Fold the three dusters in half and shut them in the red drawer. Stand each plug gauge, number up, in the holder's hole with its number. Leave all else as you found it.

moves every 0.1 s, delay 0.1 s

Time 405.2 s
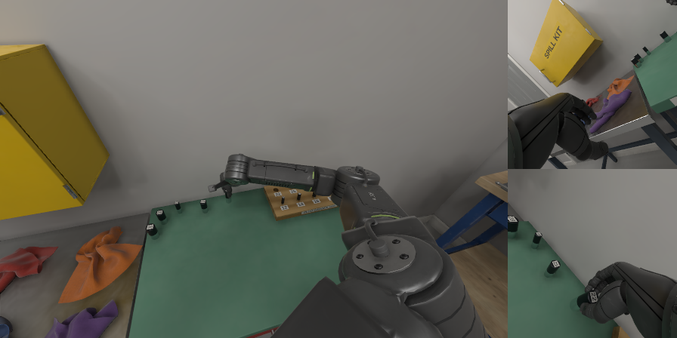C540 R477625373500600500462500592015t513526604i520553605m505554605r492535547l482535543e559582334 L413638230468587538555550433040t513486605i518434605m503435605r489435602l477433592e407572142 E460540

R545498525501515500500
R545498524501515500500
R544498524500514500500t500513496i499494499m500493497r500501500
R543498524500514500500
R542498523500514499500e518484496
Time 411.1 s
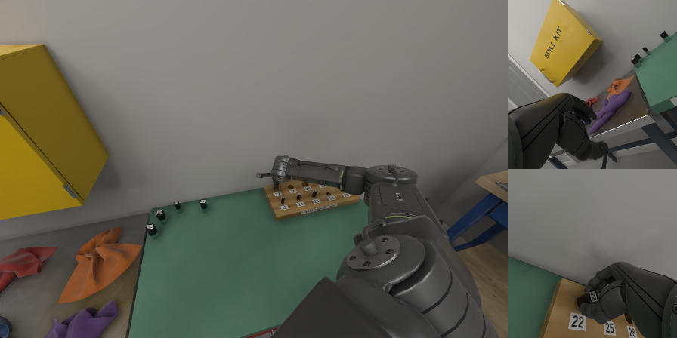C540 R522643399500600501514499599016t514525604i520553605m505554605r492536547l482535543e575577328 L413638230468587538555550433040t513486605i518434605m503435605r489435602l477433592e407572142 E460540

Rt500499500i500502500m500502500
Rt500499499i500503500m500503500
Rt500498500i500503500m500503500
Rt500494500i500506500m500505500r500500502l500500502
Rt499495500r500499503l500499503
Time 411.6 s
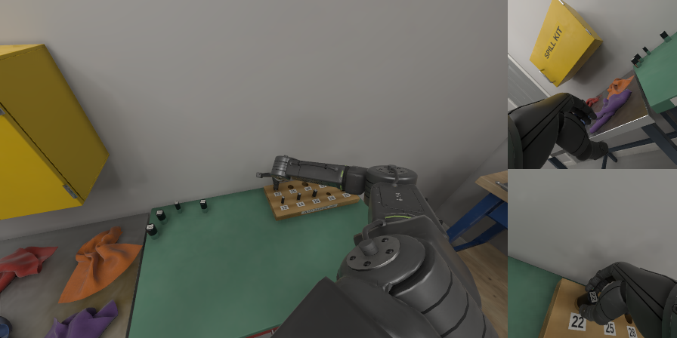C540 R522643399500600501514499599021t514523604i520557606m505557605r492536547l482535543e575577328 L413638230468587538555550433040t513486605i518434605m503435605r489435602l477433592e407572142 E460540

Rr500498506l501498505
hold
Rr500500503l500500503
Rr500500502l500500502
hold
Rr500500502
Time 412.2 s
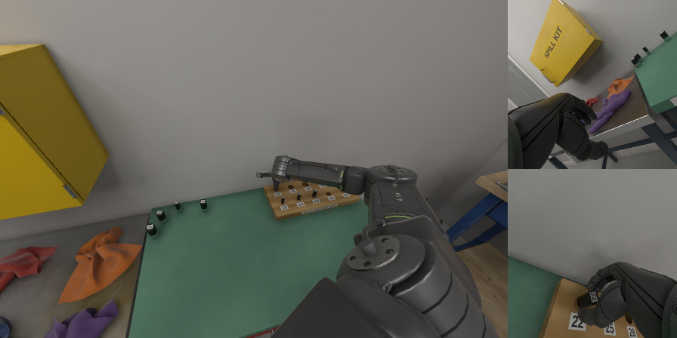C540 R522643399500600501514499599031t513518604i520561606m505561605r492534553l482533549e575577328 L413638230468587538555550433040t513486605i518434605m503435605r489435602l477433592e407572142 E460540

Rr500500501l500500501
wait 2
R500490499
R500480499
R499471498
R497468497500499501500
R492472494500497500500
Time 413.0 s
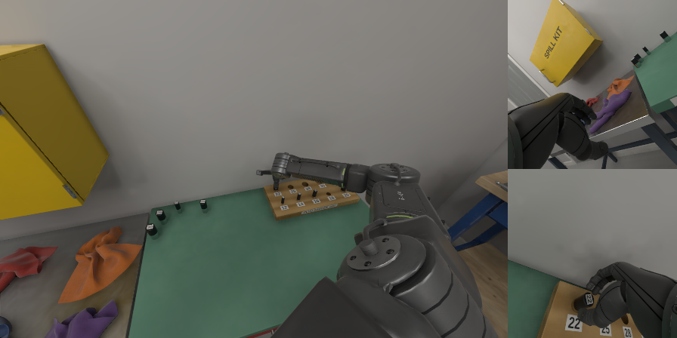C540 R522639399500600501514499599031t513518604i520561606m505561605r492534555l482533550e576575328 L413638230468587538555550433040t513486605i518434605m503435605r489435602l477433592e407572142 E460540

R484477490500494500500
R475485486500491500500
R466491483500489500500
R460496479499487500500
R456498478499486500500e486508506
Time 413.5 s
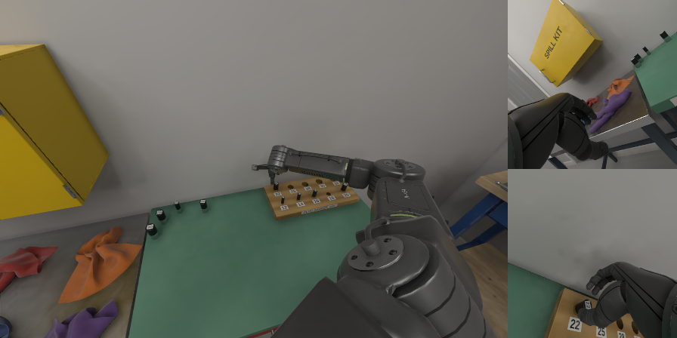C540 R516631396500600501506499600031t513518604i520561606m505561605r492534555l482533550e576573329 L413638230468587538555550433040t513486605i518434605m503435605r489435602l477433592e407572142 E460540

R455499477499485500500
R453499477500485500500
R452499477500484500500
R451499478500484500500t500497500i500502500m500503500
R450499479500484501500t500494500i500505500m500506500
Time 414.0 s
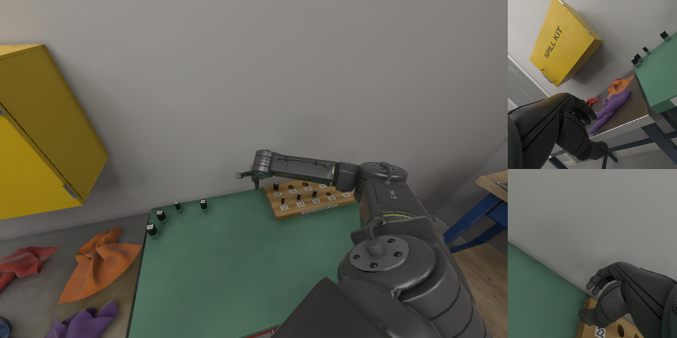C540 R499631388500600500488500599031t513518604i520561606m505561605r492534555l482533550e570577331 L413638230468587538555550433040t513486605i518434605m503435605r489435602l477433592e407572142 E460540

R449499481500484501500
R449499483500484501500
R449499486500484500500
R449499487500484500500
R449499489500484500500
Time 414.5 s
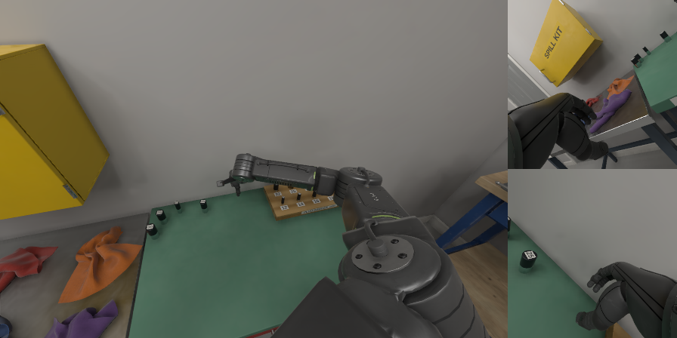C540 R480631381500600500467500594042t513512604i520566606m505567605r492534555l482533550e559583334 L413638230468587538555550433040t513486605i518434605m503435605r489435602l477433592e407572142 E460540

R450499490500485500500
R452499491500485501500e464505505
R455499491500486501500e465504504
R457499492500487501500e467502503
R463502493500488500500e470502502
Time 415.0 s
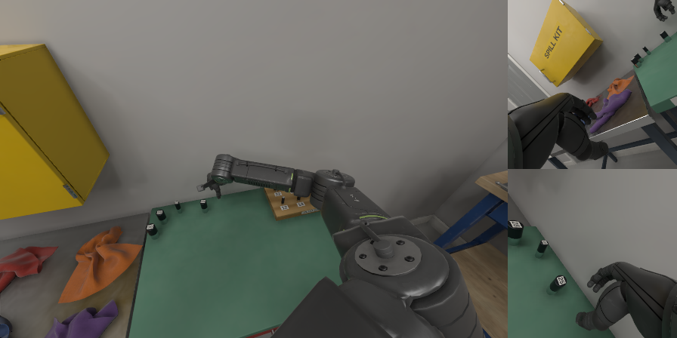C540 R461631378500600500449500586042t513512604i520566606m505567605r492534555l482533550e546586336 L413638230468587538555550433040t513486605i518434605m503435605r489435602l477433592e407572142 E460540

R469507494500490500500
R479514496
R488520497
R495518498
hold
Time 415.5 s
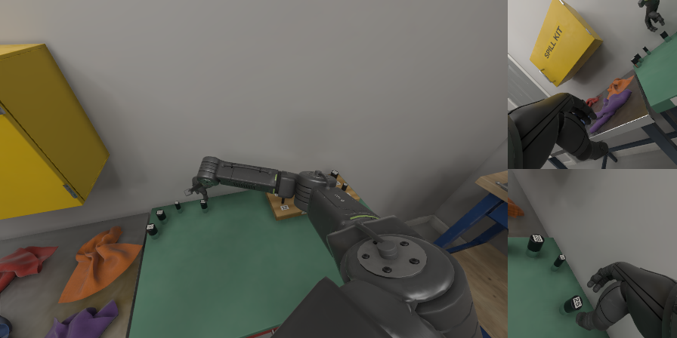C540 R450634376500600499439501580042t513512604i520566606m505567605r492534555l482533550e537588336 L413638230468587538555550433040t513486605i518434605m503435605r489435602l477433592e407571142 E460540

hold
hold
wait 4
R502500500
hold
hold
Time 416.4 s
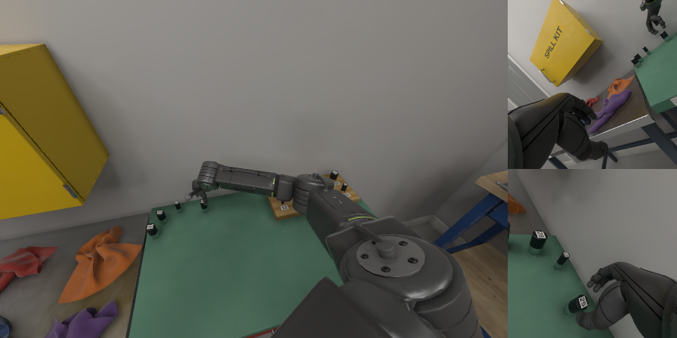C540 R449637376500600500439500579042t513512604i520566606m505567605r492534555l482533550e536589335 L413638230468587538555550433040t513486605i518434605m503435605r489435602l477433592e407571142 E460540

hold
R501499500
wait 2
R501502500t500503500i499499500m500499500
R500506499t500508499i499496499m500497499l500500499
R500510499t500502500i500499500m500499500l501500500
R500512499t500506499i500497499m500497499l500500499
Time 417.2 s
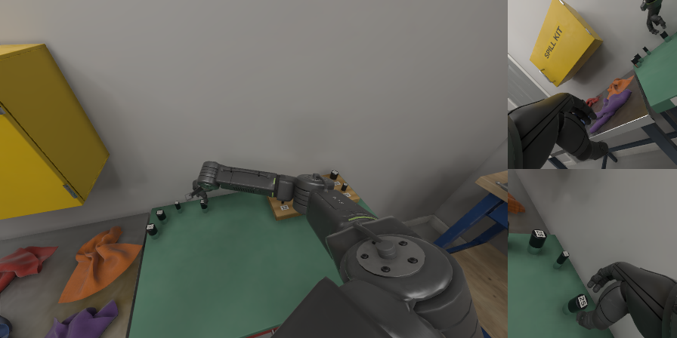C540 R449638376500600500439500579040t513513604i520566606m505566605r492534555l482533550e536589335 L413638230468587538555550433040t513486605i518434605m503435605r489435602l477433592e407571142 E460540

R500513499t500498500i501500500m500499500l500500501
R501513499
R501513499i500501501
R501511500
R500508500
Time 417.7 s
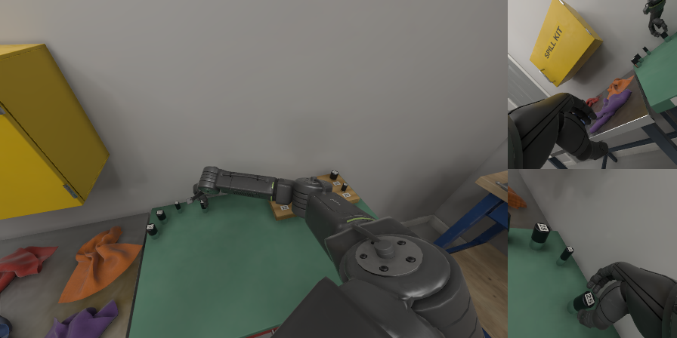C540 R449643376500600500439500579036t513516604i520564605m505564605r492534555l482533550e535591334 L413638230468587538555550433040t513486605i518434605m503435605r489435602l477433592e407571142 E460540

hold
hold
R501500499
hold
hold
Rt500502500i500496499m500498500
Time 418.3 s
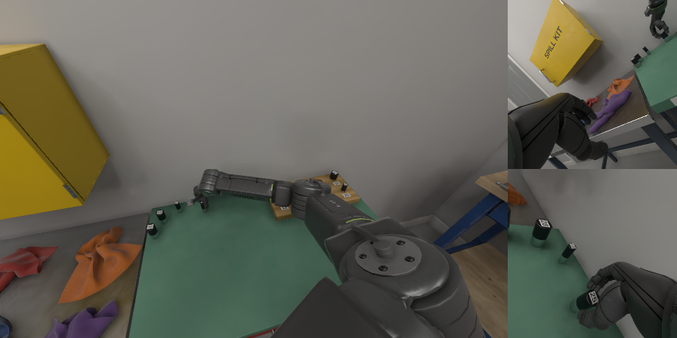C540 R449645376500600500439500579036t513515604i520564606m505564605r492534555l482533550e535592334 L413638230468587538555550433040t513486605i518434605m503435605r489435602l477433592e407571142 E460540

Rt500505500i500493499m500496500
Ri500494500
Ri500496500m500496500
Rt500503500i500496500m500496500
Ri500495500m500496500
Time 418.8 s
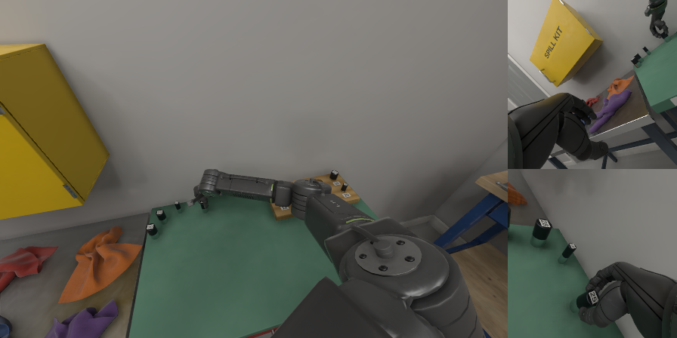C540 R449645376500600500439500579026t513520604i520557605m505559605r492534555l482533550e535592334 L413638230468587538555550433040t513486605i518434605m503435605r489435602l477433592e407571142 E460540

Rt500503500i500495500m500496500
Rt500503500i500501500m500496500
Rt500499500m500496500
Rt500502500i499496499m500499500l500500499
Rt500508498i499493498m500497498r500500499l500500498
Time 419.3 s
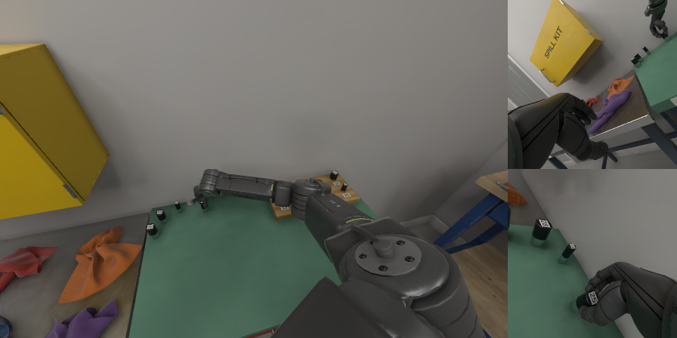C540 R449645376500600500439500579022t513521604i520556605m505555605r492534555l482533550e535592334 L413638230468587538555550433040t513486605i518434605m503435605r489435602l477433592e407571142 E460540

Rm500498499r500500497l501500498
Rt501510498i500495499m500497499l501500498
Rt501510498l501501498
Ri499494499m500495499r500500498l501500498
Rt501510497i499492498m500494498r500500498l500500498
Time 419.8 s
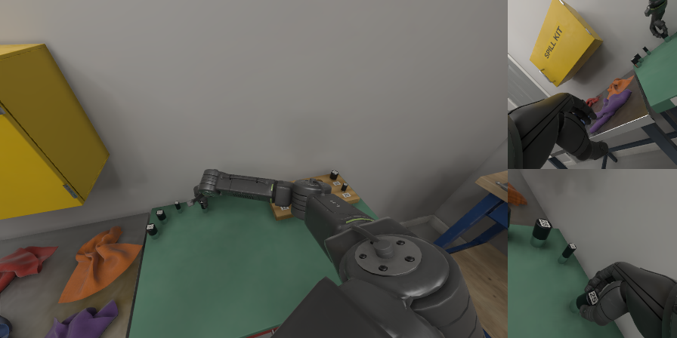C540 R449645376500600500439500579019t513523604i521554605m505555605r492534552l483533547e535592334 L413638230468587538555550433040t513486605i518434605m503435605r489435602l477433592e407571142 E460540

Rr500500498l500500498
Rt501511497r499500498l500500498
Ri498493498r499500498
R501498499t501512497r500500498l500501498
R501491499m499494498r500501498
R501482499t502513497i499492498
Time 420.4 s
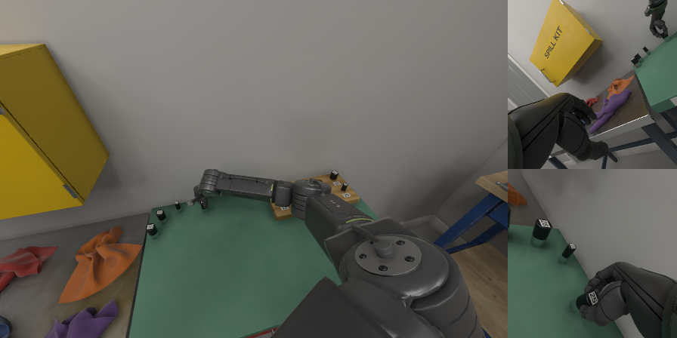C540 R449645376500600500439500579019t513523604i520553605m506555605r492534549l482533544e535592334 L413638230468587538555550433040t513486605i518434605m503435605r489435602l477433592e407571142 E460540

R501473500l500501499
R502469500t502515496m500494497r500501499
R506468501i498491497
R511471502500501500500
R519477504500504500500
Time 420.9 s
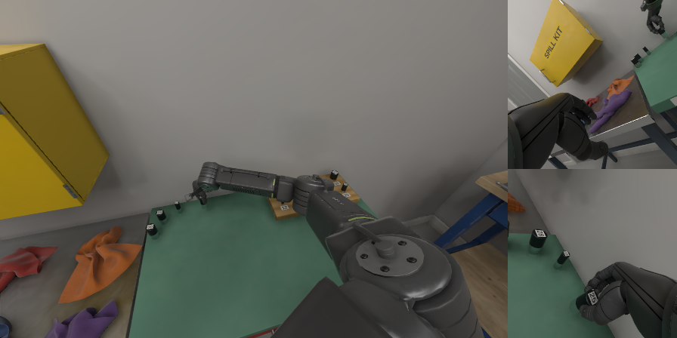C540 R449637376500600500439500580018t513523604i521553606m505554605r492535547l482535543e536589335 L413638230468587538555550433040t513486605i518434605m503435605r489435602l477433592e407571142 E460540

R527482506500506500500
R534487507500507500500e527490502
R539489508500508500500e531490501
R542491509500509500500e533489500
R544491509500509500500e534489499
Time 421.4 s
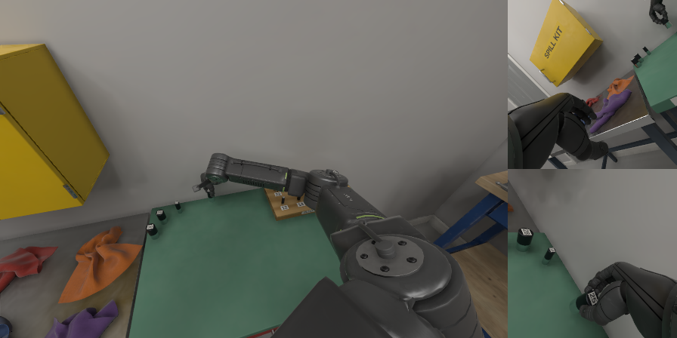C540 R459630378500600500445500583018t513523604i520553606m505554605r492536547l482535543e545586336 L413638230468587538555550433040t513486605i518434605m503435605r489435602l477433592e407571142 E460540

R545491510500510500500e534488498
R546491510500510500500
R546491510500510500500
R547491510500510500500
R548490511500510500500
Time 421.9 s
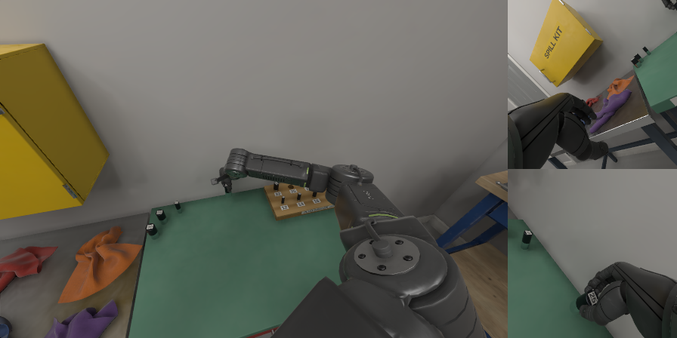C540 R475627382500600500456500590018t513523604i520553606m505554605r492536547l482535543e558581335 L413638230468587538555550433040t513486605i518434605m503435605r489435602l477433592e407571142 E460540

R548491511500510500500
R549492512500510499500
R549493513500511499500
R549494514500513499500
R548495514500515500500
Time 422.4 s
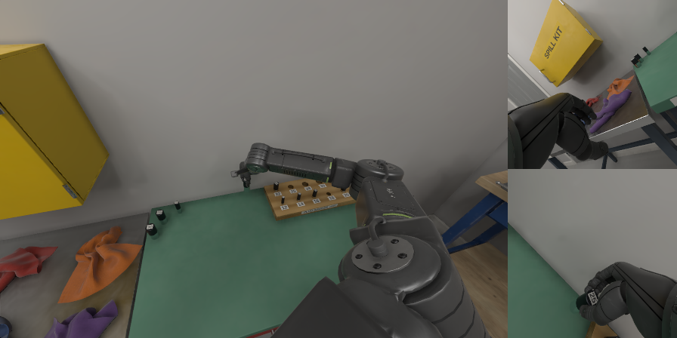C540 R493625386500600500468500595018t513523604i520553606m505554605r492536547l482535543e570575332 L413638230468587538555550433040t513486605i518434605m503435605r489435602l477433592e407571142 E460540

R547495515500516500500
R547496516500517500500
R546497516500517499500
R546498517500517499500
R545498516500516499500
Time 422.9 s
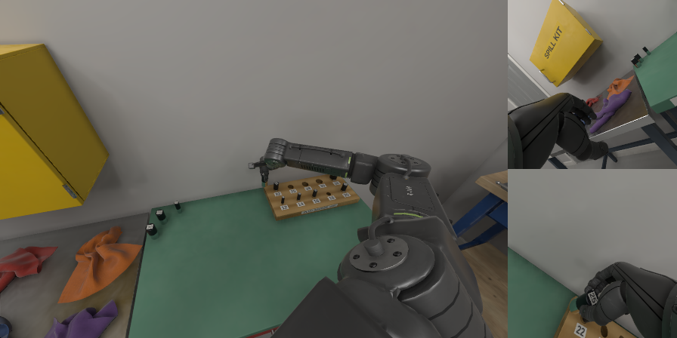C540 R511624392500600500488500599018t513523604i520553606m505554605r492536547l482535543e578569329 L413638230468587538555550433040t513486605i518434605m503435605r489435602l477433592e407571142 E460540

R544498516500516500500
R543498516500516500500
R541498515500515500500
R539498515500515499500
R537500513500514499500
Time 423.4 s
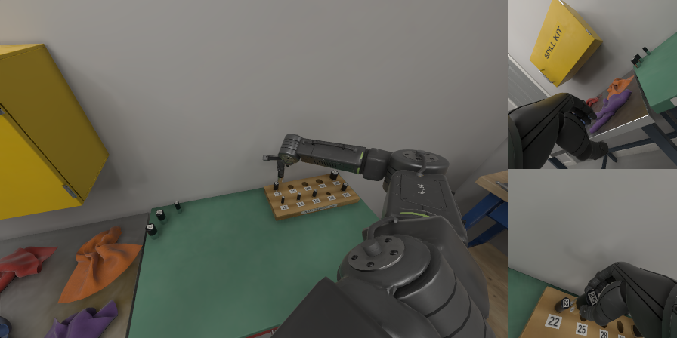C540 R527624399500600500508500600018t513523604i520553606m505554605r492536547l482535543e582565327 L413638230468587538555550433040t513486605i518434605m503435605r489435602l477433592e407571142 E460540

R531505511500512499500
R525510508500509500500
R516518505
R509523502500503500500t501515496m500495499
R504527500
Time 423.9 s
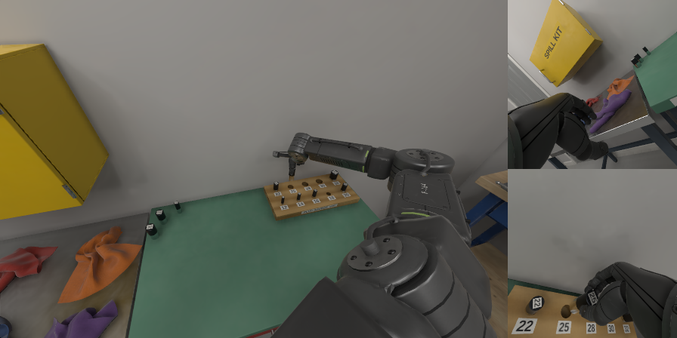C540 R538626403500600499523501597018t513523604i520553606m505554605r492536547l482535543e583564326 L413638230468587538555550433040t513486605i518434605m503435605r489435602l477433592e407571142 E460540

R501526499
R500519498
R500511498
hold
hold
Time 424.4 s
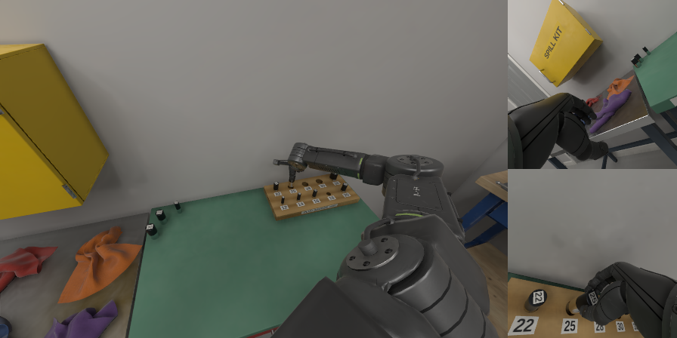C540 R539636403500600499524501597018t512523604i520553606m505555605r492536547l482535543e582568326 L413638230468587538555550433040t513486605i518434605m503435605r489435602l477433592e407571142 E460540

hold
R500498499
hold
hold
hold
R500497498
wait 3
R500500499501500499500
R499502499501500498500
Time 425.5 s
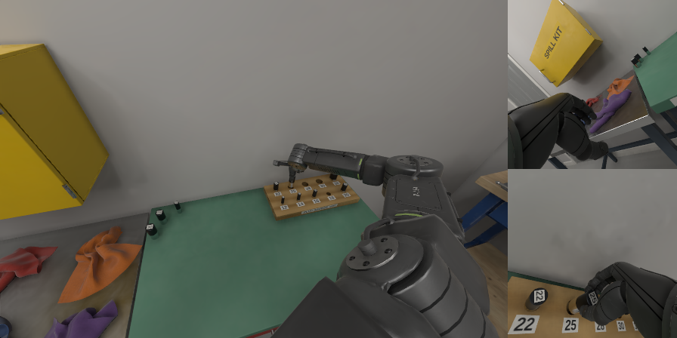C540 R539636403500600499524501597018t512523604i520553606m505555605r492536547l482535543e582568326 L413638230468587538555550433040t513486605i518434605m503435605r489435602l477433592e407571142 E460540

R499503499
R499504499e497500502
R500503499
R500502499t503514496m500494497
R500502498
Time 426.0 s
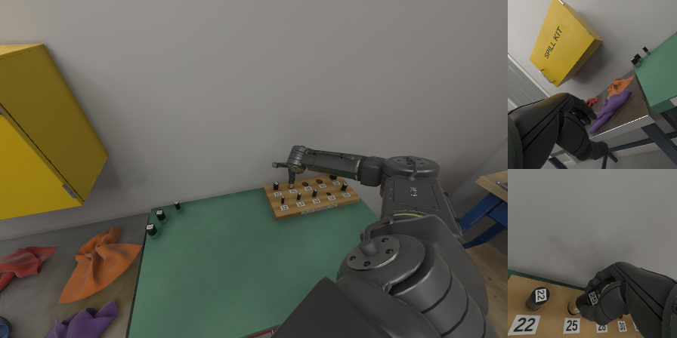C540 R539638403502600500524500597018t512523604i520553606m505555605r492536547l482535543e581569327 L413638230468587538555550433040t513486605i518434605m503435605r489435602l477433592e407571142 E460540

R500502498
R500503498
R500503499
hold
hold
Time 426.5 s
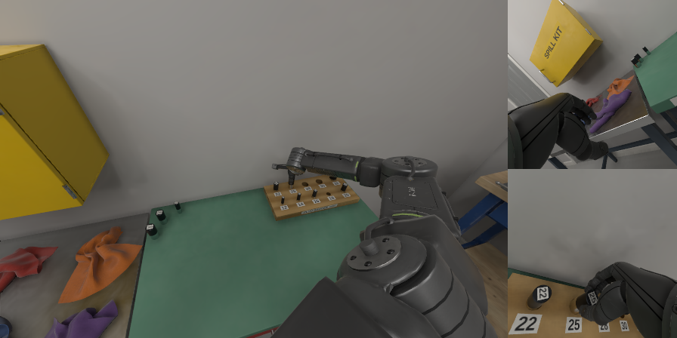C540 R539639403502600500524500597018t513523604i520553606m505554605r492536547l482535543e580570327 L413638230468587538555550433040t513486605i518434605m503435605r489435602l477433592e407572142 E460540

hold
hold
R501500499
R501501499
R500503499
R500504498
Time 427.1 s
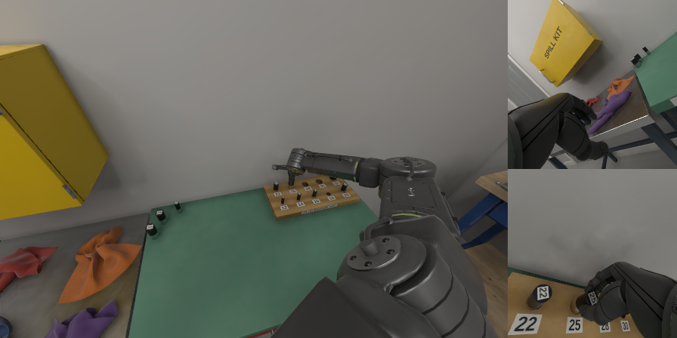C540 R539640403502600500524500597018t513523604i520553606m505554605r492536547l482535543e580570327 L413638230468587538555550433040t513486605i518434605m503435605r489435602l477433592e407572142 E460540

R500505498
R500505498
R500504499
R500502499
R500501499
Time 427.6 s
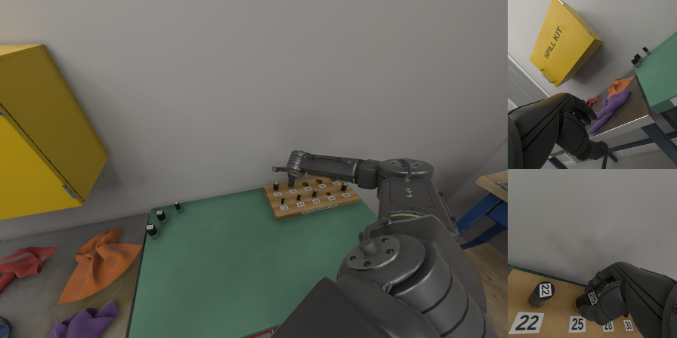C540 R539642403502600500524500597018t513523604i520553606m505554605r492536547l482535543e579571327 L413638230468587538555550433040t513486605i518434605m503435605r489435602l477433592e407572142 E460540

hold
Rt501515496m500495499
hold
hold
hold
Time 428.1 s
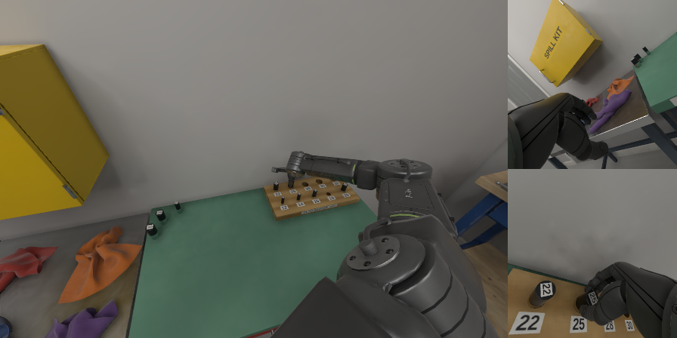C540 R539643403502600500524500597018t513523604i520553606m505554605r492536547l482535543e579572327 L413638230468587538555550433040t513486605i518434605m503435605r489435602l477433592e407572142 E460540

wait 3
R500500498t501507498i499495499m500497499
Rt501500500i500499500m500499500
Rt500499500i500501500m500501500
Rt500499500i500502500m500502500
Rt500498500i500502500m500503500
Rt500497500i500503500m500503500
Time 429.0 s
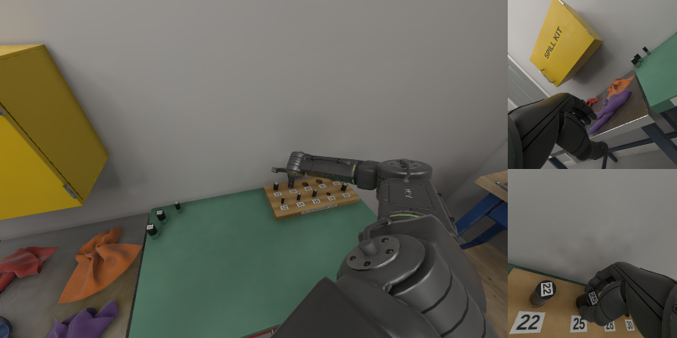C540 R539643403502600500524500597021t513521605i520555606m505556606r492536547l482535543e579572327 L413638230468587538555550433040t513486605i518434605m503435605r489435602l477433592e407572142 E460540

Rt500494500i500508499m500507499r500500502l500499503
R501499499t500496500i500507499m500505499r500499503
Ri500504500m500503500r500498506l500498505
hold
Rr500500503l500500502
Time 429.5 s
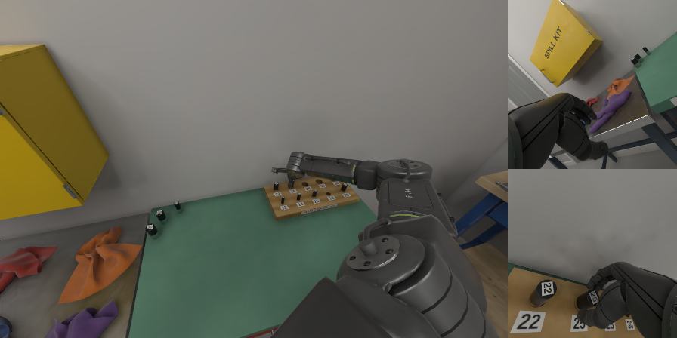C540 R539643403502600500524500597034t513516604i520563605m506563605r492534550l482534546e579572327 L413638230468587538555550433040t513486605i518434605m503435605r489435602l477433592e407572142 E460540

Rr500500503l501500501
Rr500500502l501500501
hold
Rr500500501l500500501
Rl500500501
hold
R500494499
R500485499
R500476499
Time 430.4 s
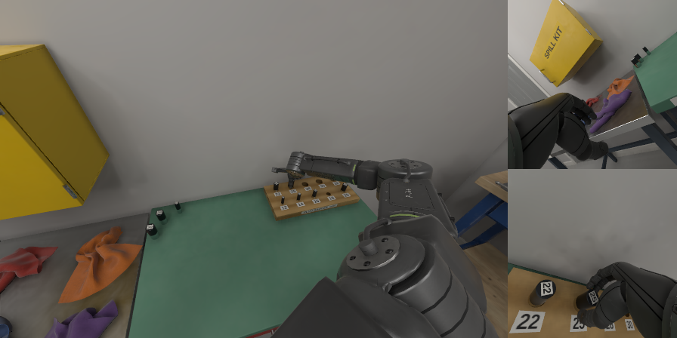C540 R539643403502600500524500597034t513516604i520563606m506563606r492534555l482533550e579572327 L413638230468587538555550433040t513486605i518434605m503435605r489435602l477433592e407572142 E460540

R499471498
R495471497501499500500t500495500i500505500m500505500
R490474495500497500500t500493500i500507500m500506500
R482481491500495500500t500494500
R474488488500492500500
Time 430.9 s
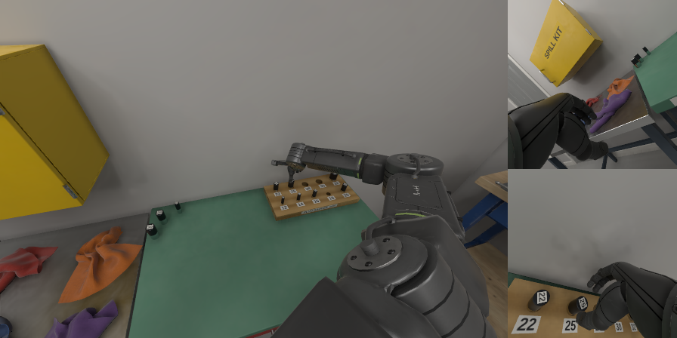C540 R538634403502600500523499597041t513513605i520566606m506566606r492534555l482533550e581568327 L413638230468587538555550433040t513486605i518434605m503435605r489435602l477433592e407572142 E460540

R467493485500491500500
R463497483500490500500
R460498481500489500500
R458499480500488500500
R457499480500488501500
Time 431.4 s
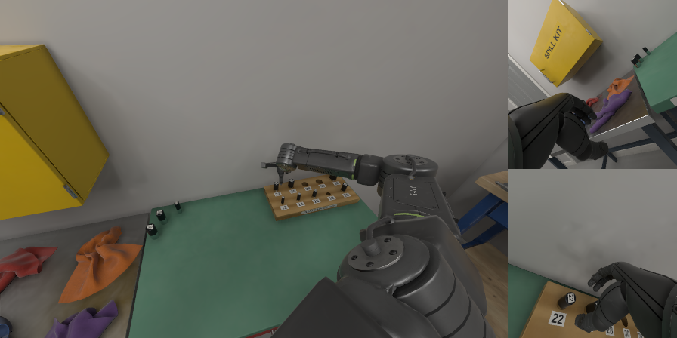C540 R525631397502600501511499599047t513510605i520569606m506569606r492534555l482533550e580569328 L413638230468587538555550433040t513486605i518434605m503435605r489435602l477433592e407572142 E460540

R456499480500488501500
R455499479500488501500
R454499479499487500500
R453499478500487500500
R453499478500487500500e479512508
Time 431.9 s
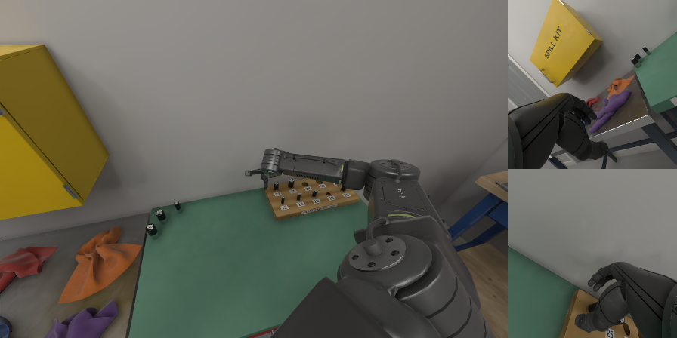C540 R508631390502600501495500600047t513510605i520569606m506569606r492534555l482533550e575574330 L413638230468587538555550433040t513486605i518434605m503435605r489435602l477433592e407572142 E460540

R451499477500487501500
R451499477500486501500
R450499477500486501500
R450499477500486501500
R450499477500486501500
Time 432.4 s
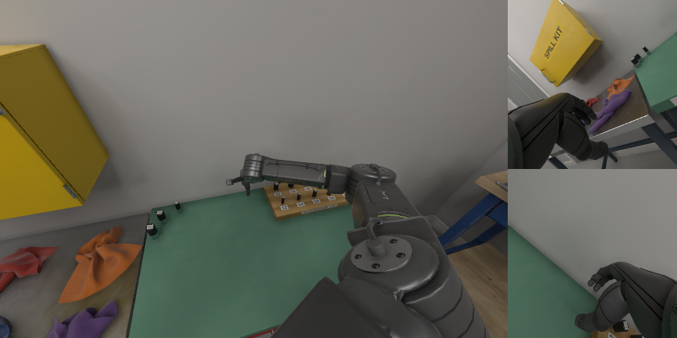C540 R490631382502600501478500597047t513510605i520569606m506569606r492534555l482533550e566579332 L413638230468587538555550433040t513486605i518434605m503435605r489435602l477433592e407572142 E460540

R450499477500486500500
R450499477500486500500
R450499477500486500500
R450499477499486501500
R450499477499486501500e464508504
